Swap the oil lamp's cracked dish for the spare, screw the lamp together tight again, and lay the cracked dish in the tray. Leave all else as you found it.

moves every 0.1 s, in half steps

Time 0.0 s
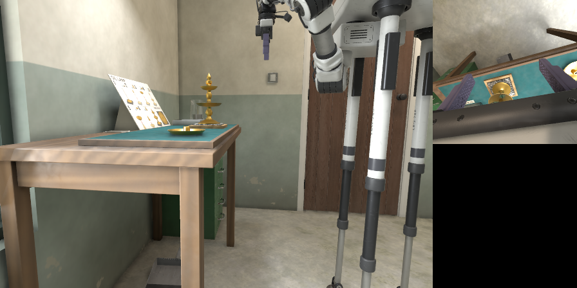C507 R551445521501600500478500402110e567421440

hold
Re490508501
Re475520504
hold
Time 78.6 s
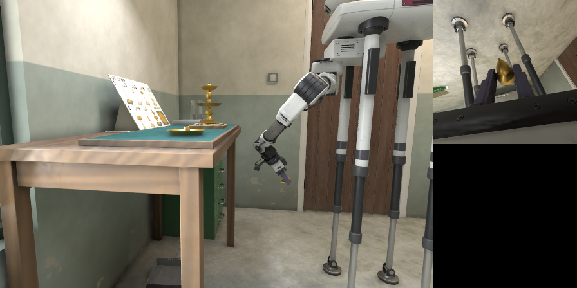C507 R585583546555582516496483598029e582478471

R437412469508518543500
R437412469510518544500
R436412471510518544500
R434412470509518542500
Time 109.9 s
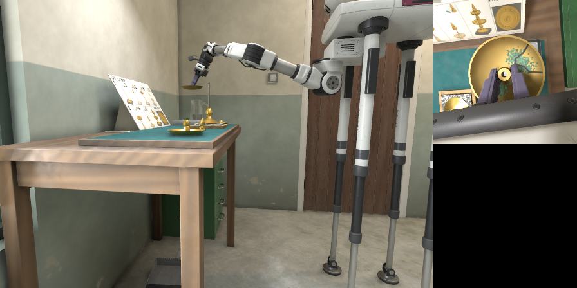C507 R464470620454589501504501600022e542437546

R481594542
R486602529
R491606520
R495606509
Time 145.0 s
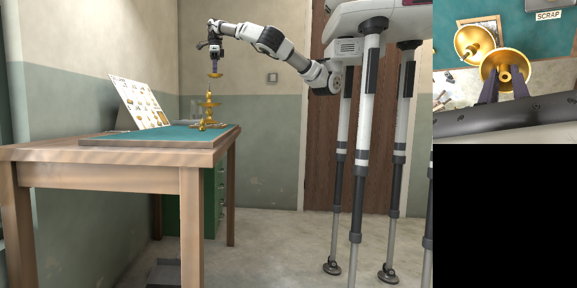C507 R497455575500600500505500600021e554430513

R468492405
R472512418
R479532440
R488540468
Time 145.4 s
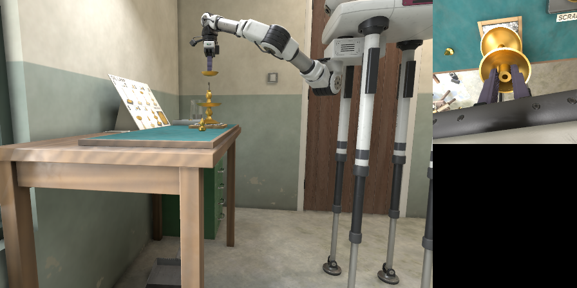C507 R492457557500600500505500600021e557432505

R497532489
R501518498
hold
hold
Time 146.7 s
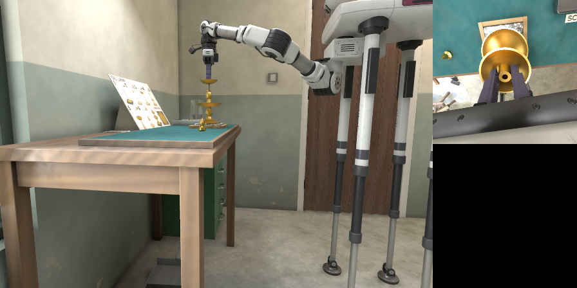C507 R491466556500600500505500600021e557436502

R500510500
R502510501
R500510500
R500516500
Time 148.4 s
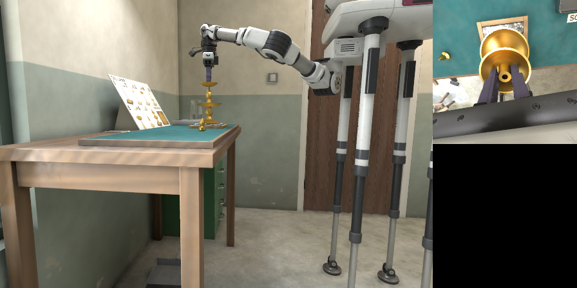C507 R491469556500600500505500600021e557438501

R500508500
R500512500
R500512500
R500512500
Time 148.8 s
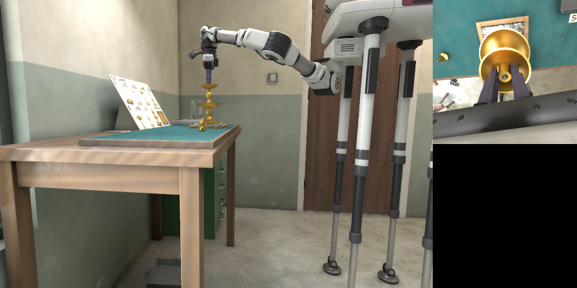C507 R491472556500600500505500600021e557439501

R500510500
R500508500
R500506500
hold
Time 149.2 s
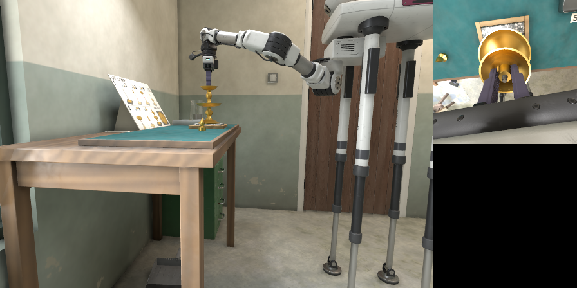C507 R491473556500600500505500600021e557440500

hold
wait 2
R500502500500498500518
hold
R500502500500500500500
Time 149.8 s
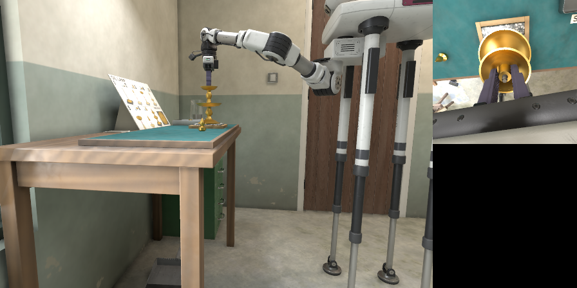C507 R491473556500600500504500600021e557440500

hold
hold
hold
R500494500
R500486500
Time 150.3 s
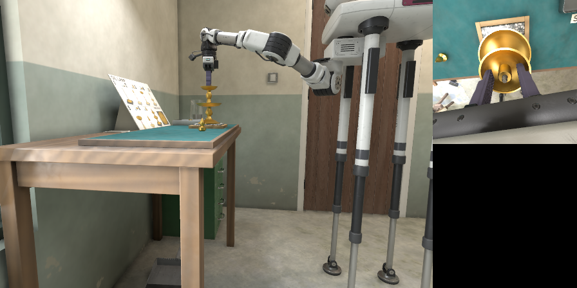C507 R491473556500600500504500600039e557440500

R500472500
R500456500
R501442487500500500507
R498432462
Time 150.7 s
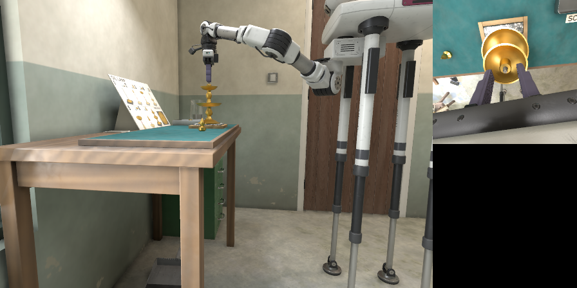C507 R491464555500600500504500600039e557435502

R494446433
R491474413
R489500400
R489512396
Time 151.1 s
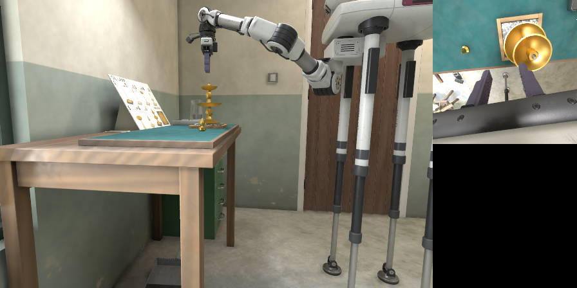C507 R490457541500600500504500600046e562433497

R490522398
R491532401
R492544408
R492556415e524522465
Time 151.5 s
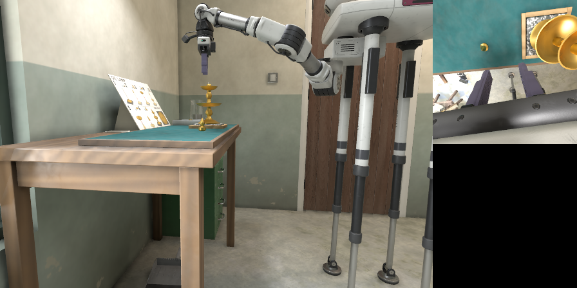C507 R488463520500600501504499600046e567437489

R493570425e526520466
R494580437e522524469
R495590451e514538471
R494596465e510548474
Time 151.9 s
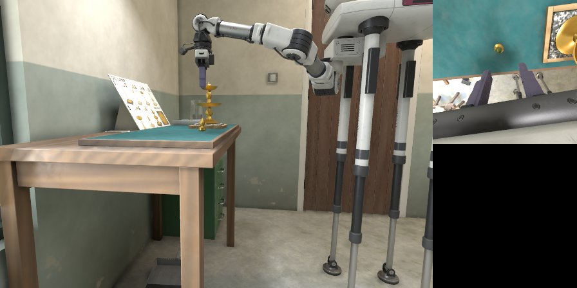C507 R486481504500600501504499600046e571443483

R496596475
R499588486
R499572493
R499554497
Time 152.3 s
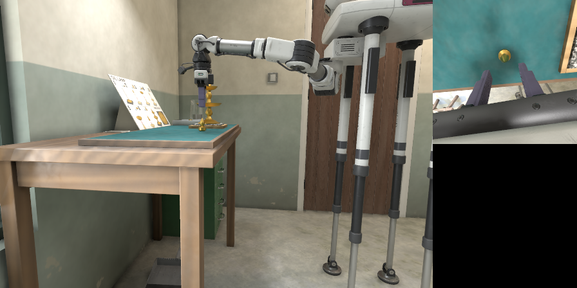C507 R486499500500600501504499600046e573452479

R500532500
hold
R500502500
hold
hold
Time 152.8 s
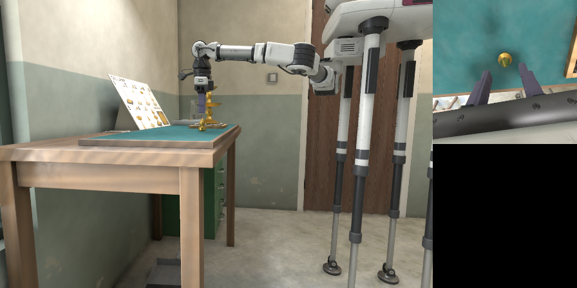C507 R486503500500600500504500600046e573455478

R500512500
R500526500
R500538500
R500544500
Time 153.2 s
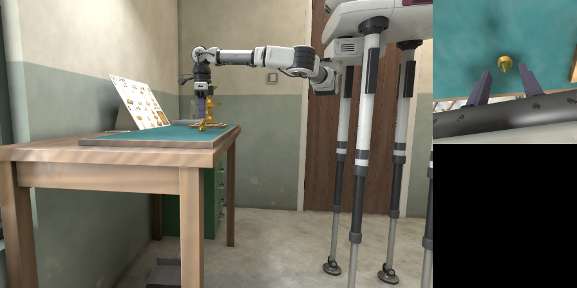C507 R486509501500600500504500600046e573457478

R500550500
R501550498
R501542498
R500532500
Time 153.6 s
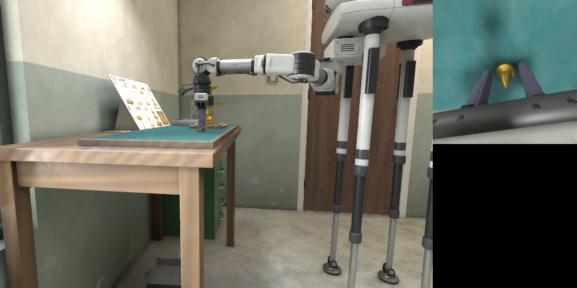C507 R486519500500600501504499600046e573462477

R500518500
hold
hold
R500498500500500500474
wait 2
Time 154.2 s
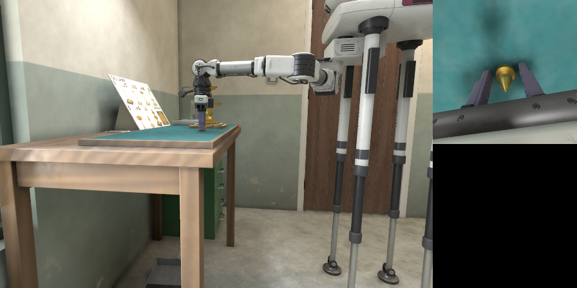C507 R486520500500600500504500600046e573463477

hold
hold
hold
R500498500
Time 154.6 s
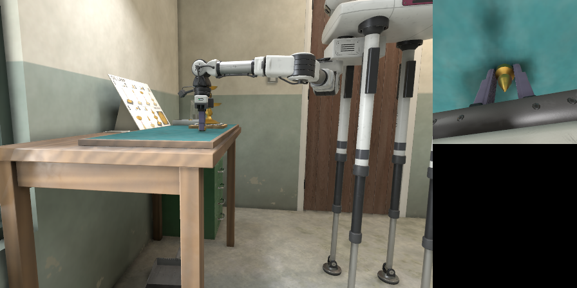C507 R486520501500600500504500600030e573463477

R500486500
R500468500
R500438500
R500414500
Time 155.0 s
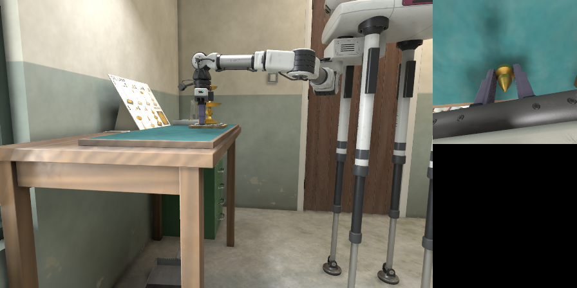C507 R486511500500600500504499600030e573459477

R501396503
R502390505
R500390512
R501392519
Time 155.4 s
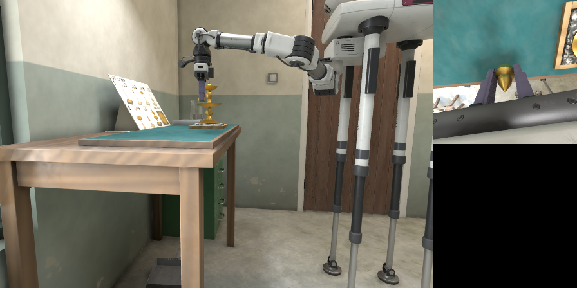C507 R486491501500600501504499600030e572448480

R503396531
R506398542
R506408558
R507418573
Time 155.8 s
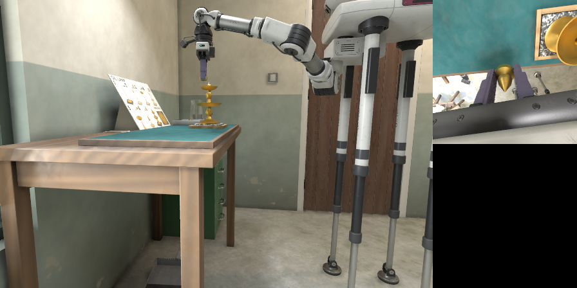C507 R487470510500600500504500600030e570437486

R508434585
R509446594
R510462602e473482540
R510474606
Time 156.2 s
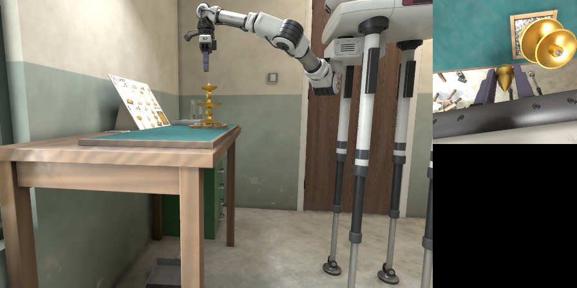C507 R489458532500600500504500600030e566431495

R510486609
R511496607
R508514592
R507532570
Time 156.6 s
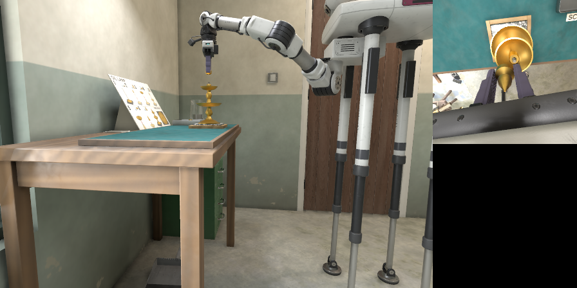C507 R491459553500600500504500600030e560429503

R504540539
R501534514
R500520500
hold
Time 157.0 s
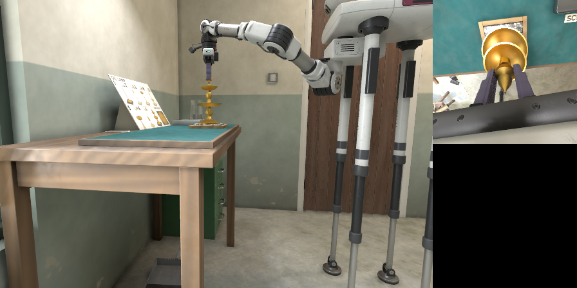C507 R491465556500600500504500600030e559432503

R500500500
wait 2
R500502500
R500506500
R500508500
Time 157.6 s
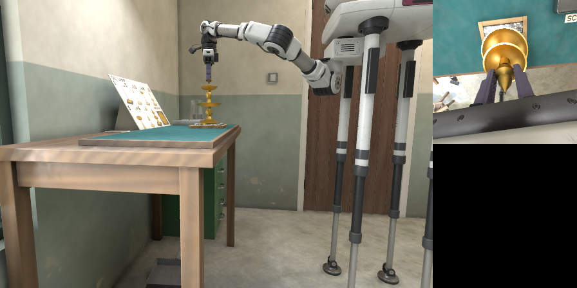C507 R491465556500600500504500600030e559432502

R500508500
R500508500
R500508500
hold
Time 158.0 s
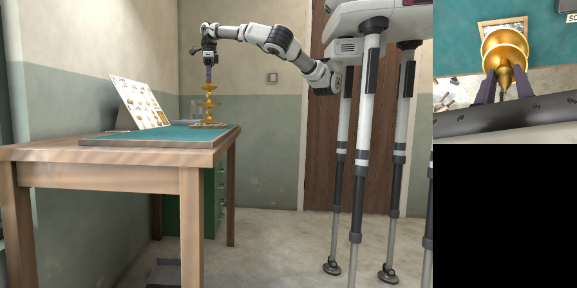C507 R491467556500600500504500600030e559433502

hold
R499502502500520500500
R499502502500542500500
R499502502500570500500
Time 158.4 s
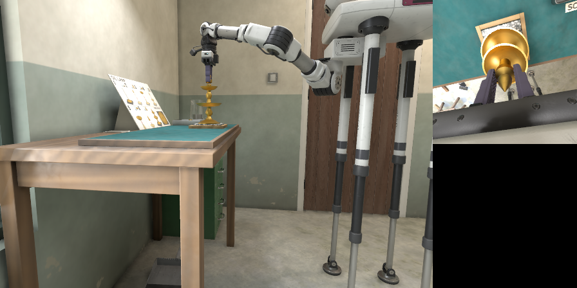C507 R491467556500600500524500597030e558434502

R500502500500592500500
R500502500500604500500
R500502500500606500500
R499502502499604502500e498506499
